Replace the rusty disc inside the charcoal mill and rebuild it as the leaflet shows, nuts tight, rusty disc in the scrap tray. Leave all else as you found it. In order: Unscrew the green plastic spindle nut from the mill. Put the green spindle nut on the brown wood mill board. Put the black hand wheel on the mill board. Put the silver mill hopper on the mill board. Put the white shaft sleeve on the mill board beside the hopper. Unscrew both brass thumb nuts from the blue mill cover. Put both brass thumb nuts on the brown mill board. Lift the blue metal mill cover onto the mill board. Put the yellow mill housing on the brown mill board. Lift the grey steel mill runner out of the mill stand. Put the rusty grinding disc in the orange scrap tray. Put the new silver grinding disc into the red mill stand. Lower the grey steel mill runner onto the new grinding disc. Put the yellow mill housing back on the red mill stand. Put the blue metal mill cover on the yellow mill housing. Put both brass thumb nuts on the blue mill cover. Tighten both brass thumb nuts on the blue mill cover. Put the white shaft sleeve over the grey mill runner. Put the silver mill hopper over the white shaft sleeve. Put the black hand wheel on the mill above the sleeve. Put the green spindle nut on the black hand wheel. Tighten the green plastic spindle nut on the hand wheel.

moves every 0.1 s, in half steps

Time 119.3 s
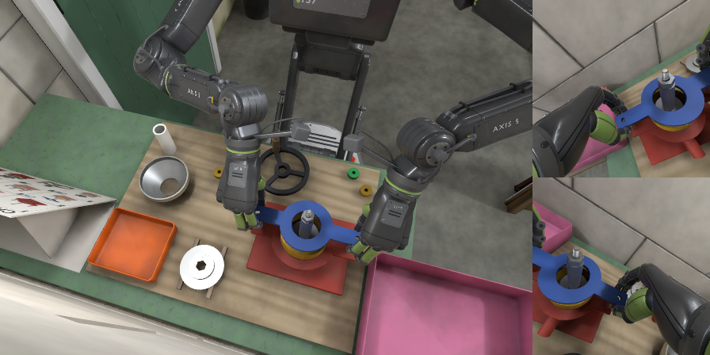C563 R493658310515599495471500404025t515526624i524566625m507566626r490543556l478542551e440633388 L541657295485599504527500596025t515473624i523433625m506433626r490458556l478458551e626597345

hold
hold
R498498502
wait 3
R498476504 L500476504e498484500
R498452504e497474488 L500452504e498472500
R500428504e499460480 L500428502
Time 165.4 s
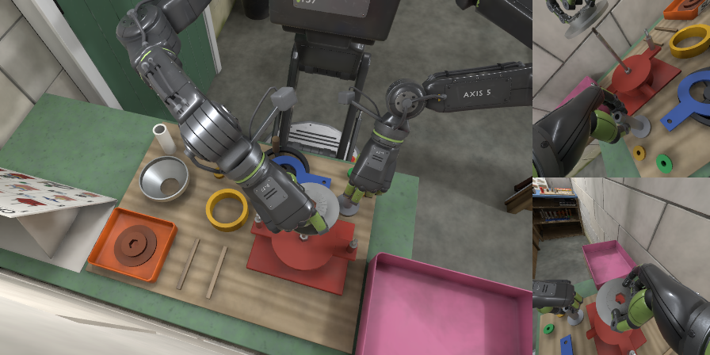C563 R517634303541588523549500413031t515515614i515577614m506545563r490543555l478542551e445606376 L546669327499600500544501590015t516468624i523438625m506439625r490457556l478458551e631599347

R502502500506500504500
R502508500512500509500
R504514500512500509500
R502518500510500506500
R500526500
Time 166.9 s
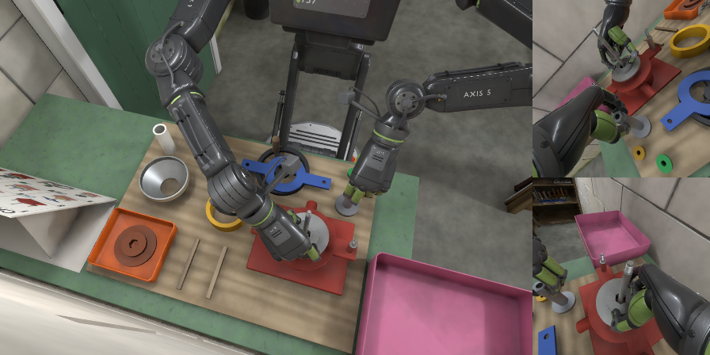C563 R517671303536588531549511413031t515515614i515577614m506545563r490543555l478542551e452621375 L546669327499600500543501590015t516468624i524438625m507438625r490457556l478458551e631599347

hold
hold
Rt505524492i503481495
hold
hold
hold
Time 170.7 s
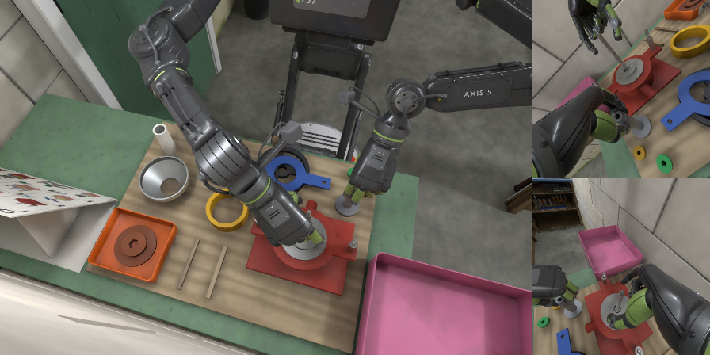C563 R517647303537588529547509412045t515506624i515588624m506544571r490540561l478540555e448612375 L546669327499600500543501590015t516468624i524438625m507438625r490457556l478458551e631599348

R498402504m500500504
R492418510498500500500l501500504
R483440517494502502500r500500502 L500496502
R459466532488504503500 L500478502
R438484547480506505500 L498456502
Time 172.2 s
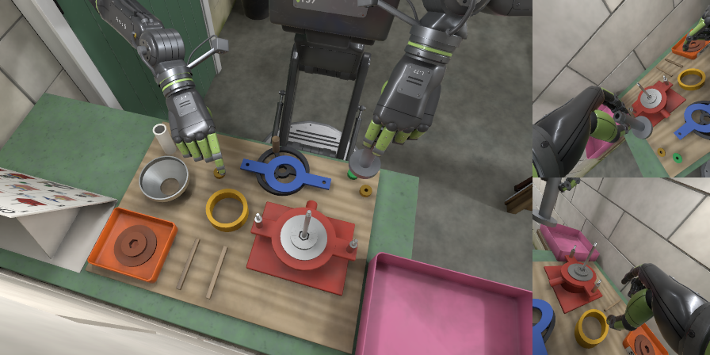C563 R472645334521591465530460414047t515505623i515589624m506544574r490540566l479539559e407610429 L544614325499600500544500590015t515467624i524437625m506437626r490457556l478458551e632574353

R473600521482506505500 L448442456500498498500
R485602513484506505500 L432464443
R496594506488504503500 L423484437e417484468
R500582502490502504500 L423492437e417492470
R502560504 L434496445498500500500e427496477
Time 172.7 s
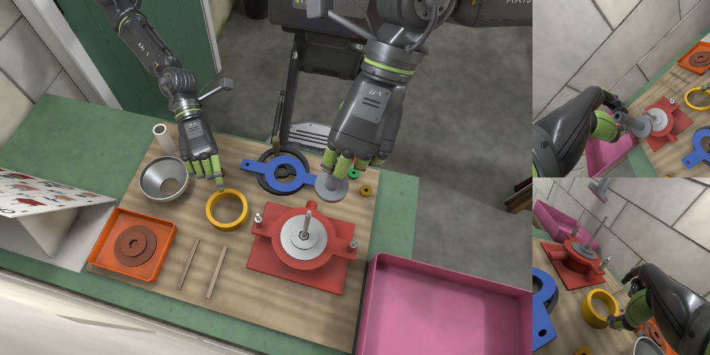C563 R469670336517587454529451418047t515505623i515589624m506544574r490540566l479539559e409625438 L524608309500600501543499590015t515467624i524437625m506437626r490457556l478458551e613568346

R502538504 L448496456e439500483
R504518502 L463498468e454502488
L477504479e470506491
L490512490e484508493
L498516496e494510496
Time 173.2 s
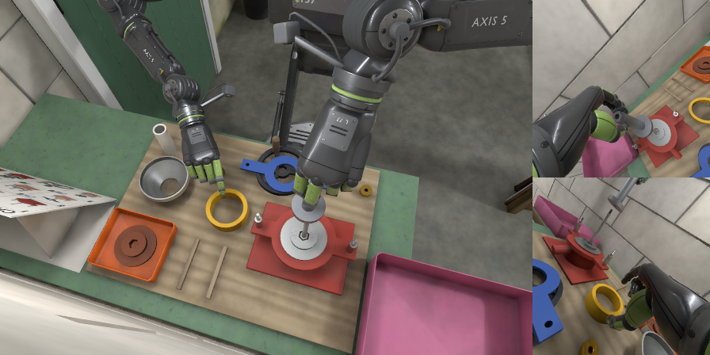C563 R469674336517587453529450418047t515505623i515589624m506544574r490540566l479539559e410628439 L517611302501600500543499590015t515467624i524437625m506437626r490457556l478458551e602569342

Lt504476491m500512495e498506498
L502498504
hold
hold
hold
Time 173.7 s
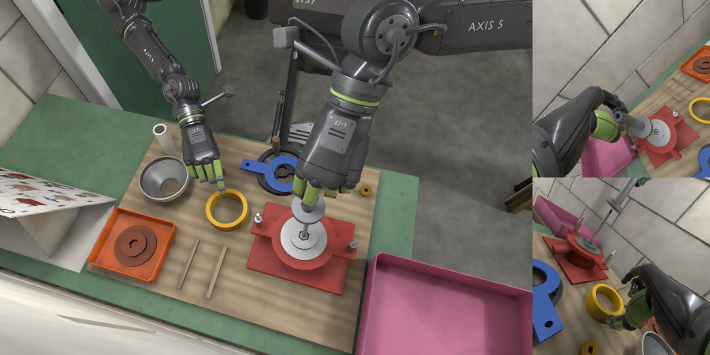C563 R469674336517587453529450418047t515505623i515589624m506544574r490540566l479539559e410628439 L516612302500600500543500590015t516467624i524437625m507438626r490457556l478458551e602570342

hold
hold
R504496502
hold
hold
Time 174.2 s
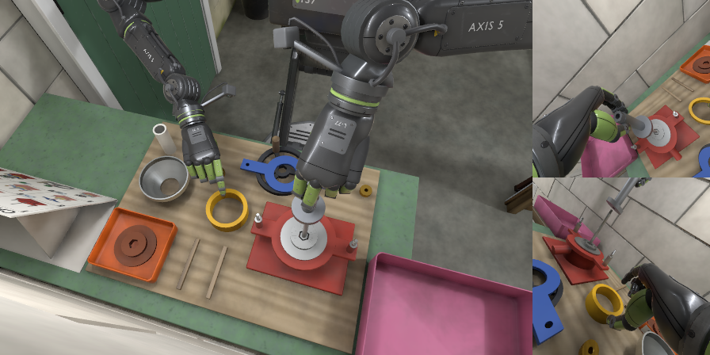C563 R469674336517587453529450418047t515505623i515589624m506544574r490540566l479539559e410628439 L516612302500600500543500590015t516467624i524437625m507438626r490457556l478458551e602570342

hold
Rt500499500i500501500m500500501
Rt500496500i502506501m499500512
Rt500490501i505509502m499510533
Rt500486500i506513501m499539547
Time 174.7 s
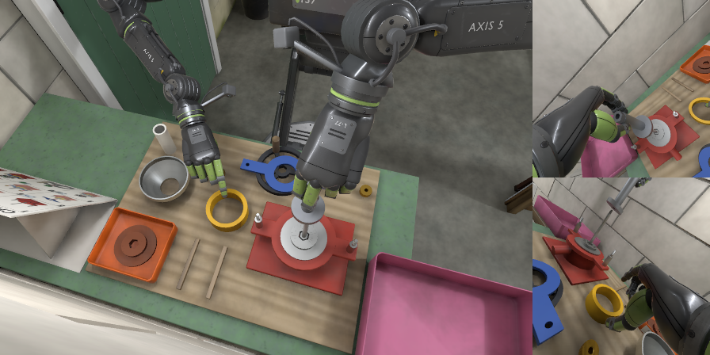C563 R469674336517587453529450418060t515498624i518597625m505547598r490540566l479539559e410628439 L516612302500600500543500590015t516467624i524437625m507438626r490457556l478458551e602570342

Rt500487499i507511499m501560537
Rm501547517
Rm501529502 Lt502476491m499511495
hold
hold
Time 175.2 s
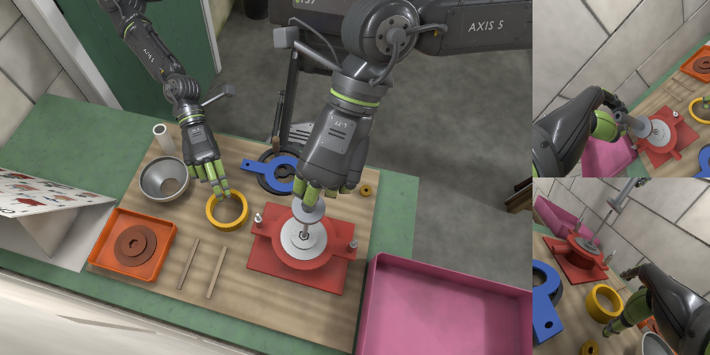C563 R469674336517587453529450418096t515487623i524602625m506606625r490540566l479539559e410628439 L516612302500600500543500590015t516467624i524437625m507438626r490457556l478458551e602570342

Rm500501500
hold
Rt500514502i500492500m500490500 L504496500
Rt500512502i500490500m500488500 L508496498500500502500
Rt500514501i500490500m500488500 L510500498
Rt500510499i500491499m500488500 L508502500500500502500
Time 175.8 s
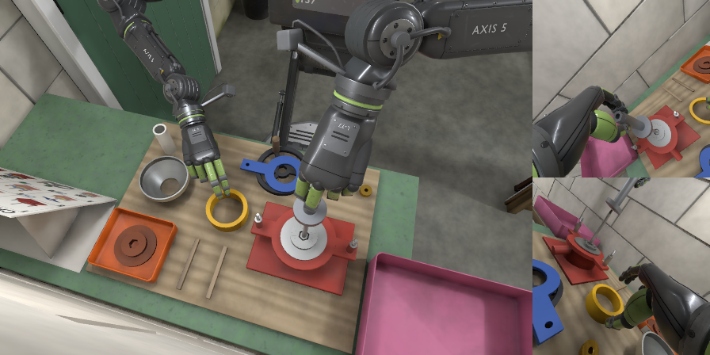C563 R469674336517587453529450418076t515502625i524592626m506594625r490540566l479539559e410628439 L517613302500600500543500590015t516467624i524437625m507438626r490457556l478458551e603570342

Rt500510500i500489500m500488500 L506506502
Rt500511500i500489500m500488500 L504506502
Rt500512500i500488500m500488500 L502506502
Rt500510500i500488500m500488500 L502506502
Rt500509500i500488500m500488500 L502506502
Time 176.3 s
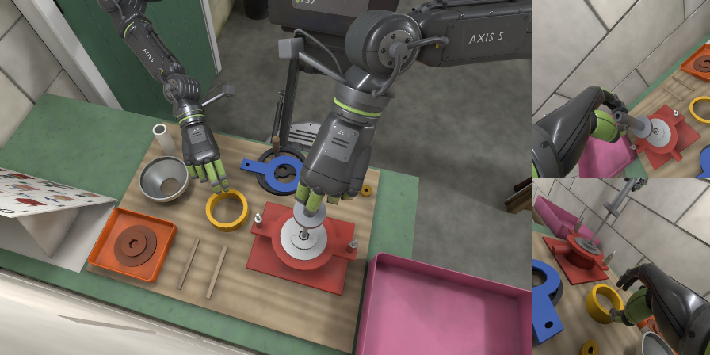C563 R469674336517587453529450418041t515518625i524573626m506574625r490540566l479539559e410628439 L517616301499600500543500590015t516467624i524437625m507438626r490457556l478458551e604572342

Rt500509500i500495500m500493500 L502506502
Rt500508500i500495500m500495500 L502506502
Rt500504500m500497500 L504506502t501477491
Rm500498500 L504502502
Rt501510497i499494498m500494498r500501499l500500499
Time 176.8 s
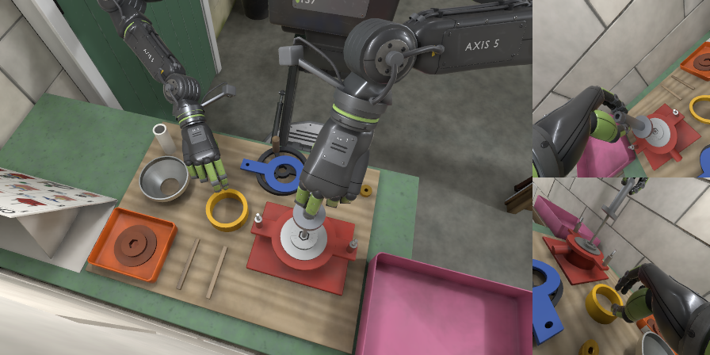C563 R469674336517587453529450418026t515526625i524566626m506567625r490540566l479539559e410628439 L517618301499600500543500590015t515467624i524437625m507438626r490457556l478458551e604573341

Rt500501500i500499500m500499500r500501500l500499500
Ri500501500
Rr500500501l500500501 L502496502
L502508502
L502528502
L504552502e502520494
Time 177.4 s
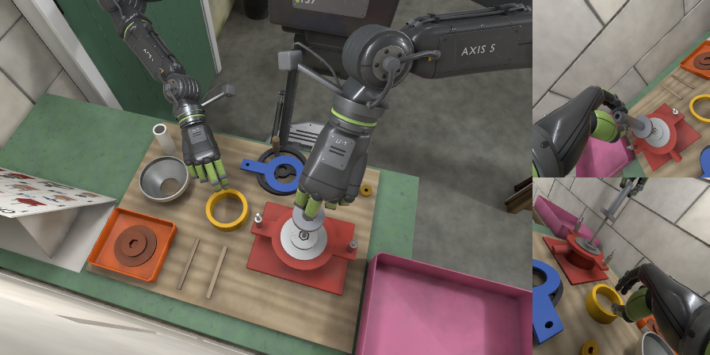C563 R469674336517587453529450418024t515527625i523566625m506566625r490540566l479539560e410628439 L517622301499600500543500590015t515468624i524437625m507438626r490457556l478458551e604575341

L502570504e502528492
L502576502e500536490
L504578500e498540490
L504562500e498534492
L504546498e500522496
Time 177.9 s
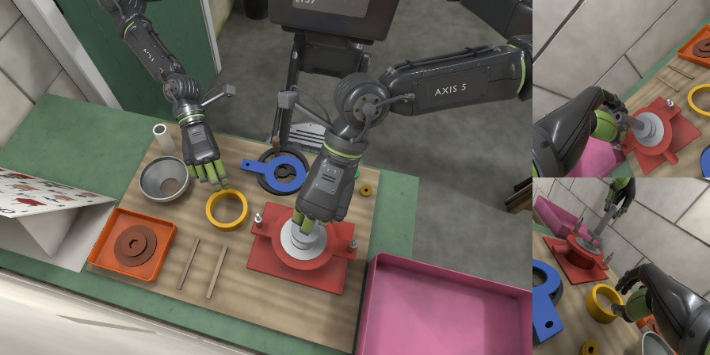C563 R469674336517587453529450418024t515527625i523566625m506566625r490540566l479539560e410628439 L517641302500600500543500590015t515468624i523438625m507438626r490457556l478458551e604584338

L504530498498500502500
L504520500
L502508500
hold
hold
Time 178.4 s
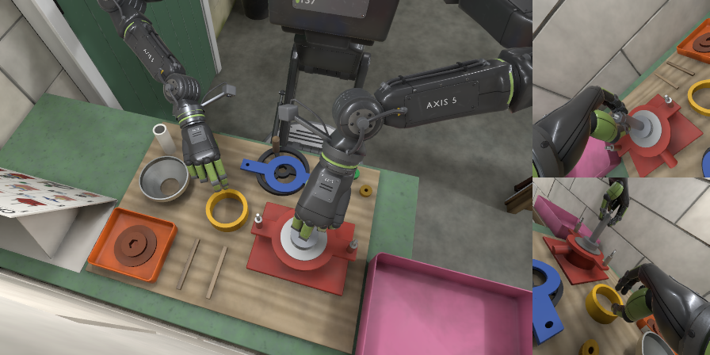C563 R469674336517587453529450418024t515527625i523566625m506566625r490540566l479539560e410629439 L517648302499600500543501590015t515468624i523438625m507438626r490457556l478458551e603587338

hold
hold
R500510500498500500500 L504494500t501483495i499507498m499507497
R496522498 L504490500t500496499i500502499m500502499
R498536498 L504474500t500502500i500498500m500498500
R502542500 L504454500t500503500i500496500m501496500
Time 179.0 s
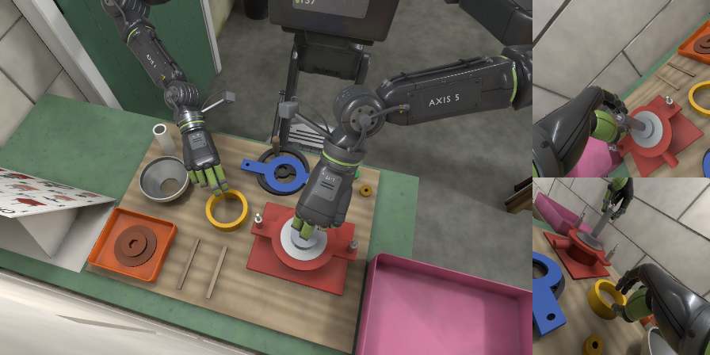C563 R469680335517586453529450419024t515527625i523566625m506566625r490540566l479539560e412632439 L517644301499600499543501590019t515471625i524436625m507438626r490457556l478458551e604586338

R502542502 L504438502t500506499i500493500m500492500r500500501l500500501
R502536502 L510432502t500514499i500486500m500485500r500502503l500502504
R500526500 L526448499t500512500i500489500r500501503l500501503e522472511
R502518500 L548468498r500502506l500501504
L574486497
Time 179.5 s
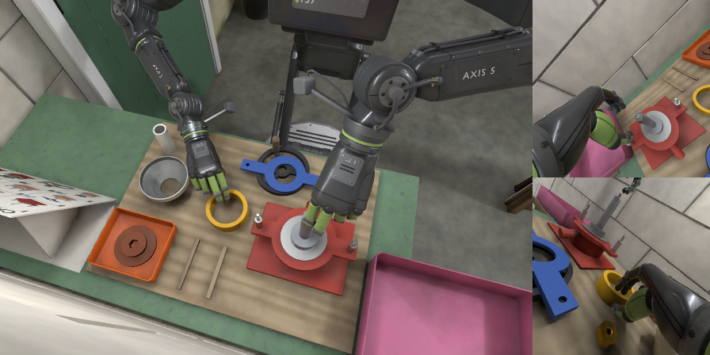C563 R469688335517586453529450419024t515527625i523566625m506566625r490540566l479539560e415638440 L524632301499600499543501590047t515484625i524423625m507422626r490459561l478459555e609579341

L596494494r500500504l501502504
R502498502 L608498493502500498500r500500502
R502498502 L608498495r500500502l501501503e586510540
L604498495e580510544
L600498494r500500502e574516545
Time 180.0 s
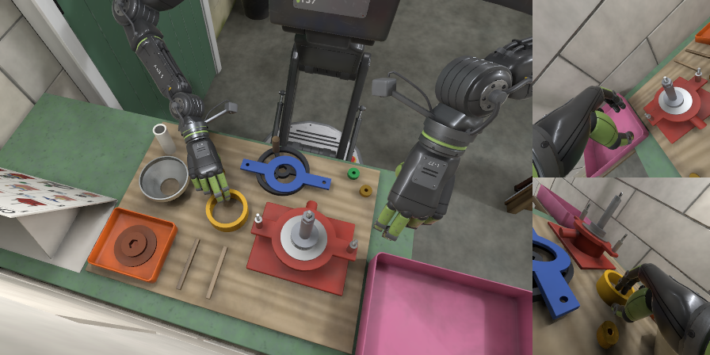C563 R469688335517586453529450419024t515527625i523566625m506566625r490540566l479539560e415638440 L552631299499600500543500590047t515485625i524423625m507422626r490459565l479461559e632582350

L586498496e560516541
L568500497
L544508498
L522520501
L508526502
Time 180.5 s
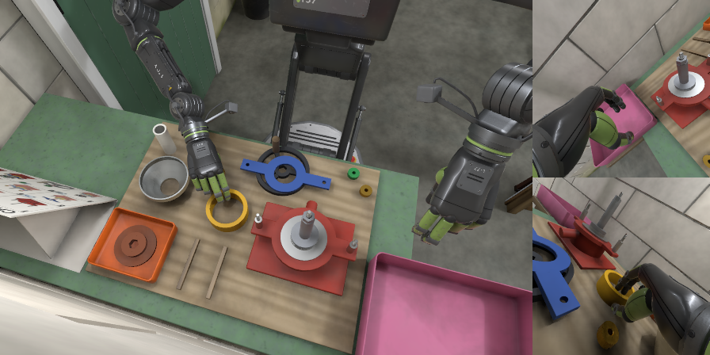C563 R469688335517586453529450419024t515527625i523566625m506566625r490540566l479539560e415638440 L566634298499600500543500590047t515485625i524423625m507422626r490459566l479461559e643586358

L502528502
L500518502
hold
hold
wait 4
R498498502 L498498502
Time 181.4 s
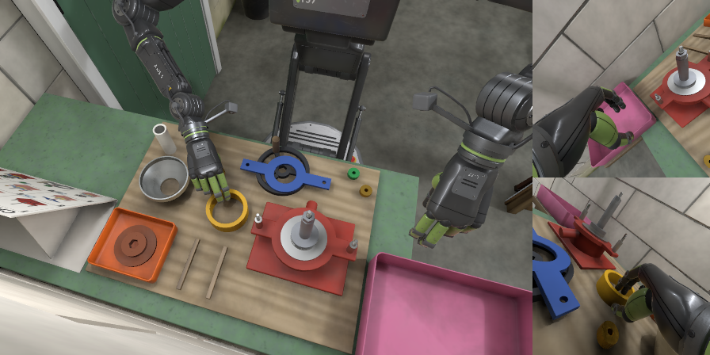C563 R469688335517586453529450419024t515527625i523566625m506566625r490540566l479539560e415638440 L566638298500600500543500590047t515485625i524423625m507422626r490459566l479461559e643588358

hold
hold
hold
Rt500507500i500496500m500495500 L500498502500502500500
hold
Rt500507500i500495500m500495500
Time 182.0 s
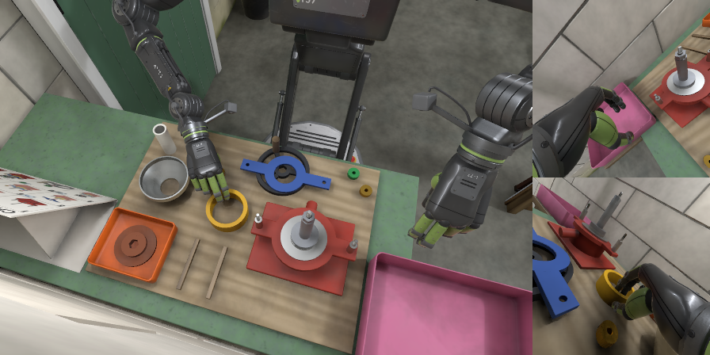C563 R469688335517586453529450419016t515532625i523563625m506562625r490540566l479539560e415638440 L566638298500600500544500590047t515485625i524423625m507422626r490459566l479461559e643588358

Rt500501499i500495500m500495500
Ri500495500m500495500
Ri500495500m500497500
Ri500495500m500500499
Ri500499500m500498499
Rt501508498i499497498m500495498r500500499l500500499
Rt502515496i499494497m500491497r500500497l501500497
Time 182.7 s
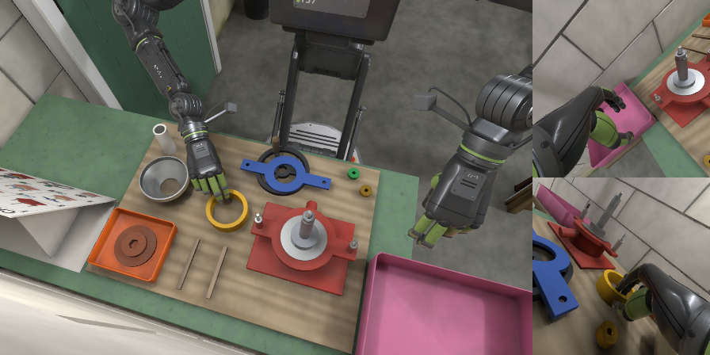C563 R469688335517586453529450419010t515532624i524557626m506558625r490540566l478539560e415638440 L566638298500600500544500590047t515485625i524423625m507422626r490459566l479461559e643588358

Rt502519493i498491496m499490495
Rt501512496i499494498m499493497r500500497
Rt501511497r500500497l501500497
Rm500493497
Rr500500497
